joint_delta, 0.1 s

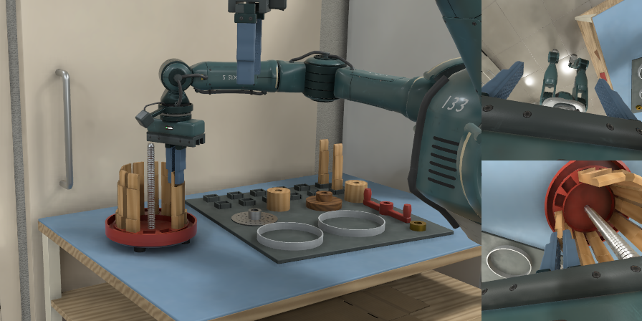R joints 97 44 -96 60 -86 91 -51, 580 -365 144, 0 -2 -100, 92 -38 0, 6. L joints 150 25 -119 87 -38 98 -129, 397 125 415, 0 0 -100, 0 -100 0, 110. Torso joints 397. Base. Camera 326 1071 508, 8 -97 -22, -100 -9 2

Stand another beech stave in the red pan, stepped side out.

R500500500500500500500520 B500500500
